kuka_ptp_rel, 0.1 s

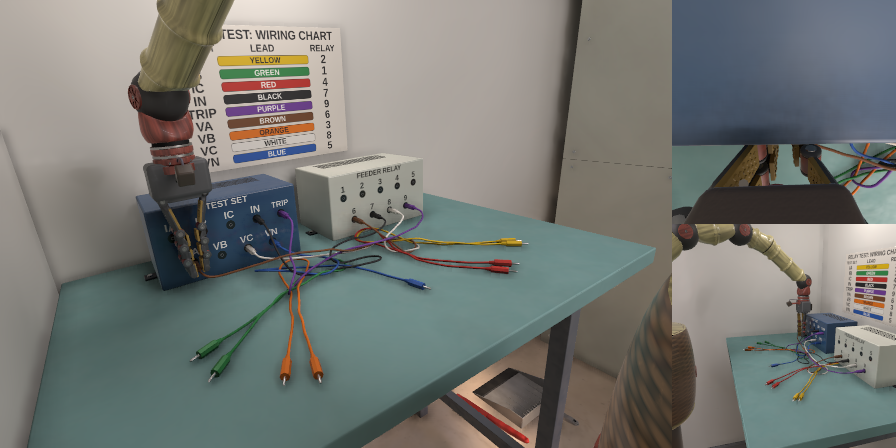R joints -14 51 21 54 0 55 18, 770 182 53, -1 0 -100, -8 -100 0, 11. Torso joints 300. Base. Camera 138 338 309, 76 -56 -32, -61 -79 -7

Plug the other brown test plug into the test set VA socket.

PTP_REL {A1 0.10, A2 0.12, A3 0.00, A4 -0.21, A5 0.09, A6 -0.57, A7 0.23}
GRIP(0.0)
